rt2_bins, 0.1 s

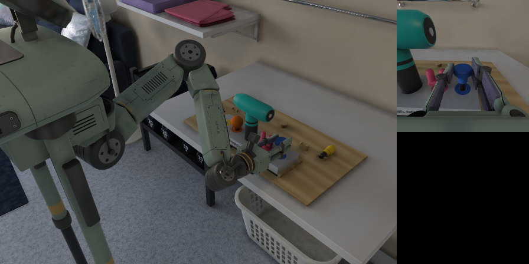R 670 -272 105, 100 -8 -6, -8 -100 1, 37. Base. Camera -52 -693 738, 55 60 -59, 71 -70 -5

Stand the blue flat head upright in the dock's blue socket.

0 128 128 126 128 128 128 196 128 128 128
